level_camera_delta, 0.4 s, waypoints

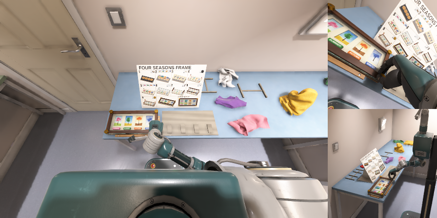R -60 661 198, -1 100 1, 0 -1 100, 5, tips 20 40 122, 23 57 124, 7 65 126, -10 43 56, -22 42 51. Base. Head 0 62. Camera 1497, 0 88 47, 100 0 0

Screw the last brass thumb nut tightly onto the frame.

R502502498500491499517t495486502i501511501m499503499r500497507l500498505 B500500500
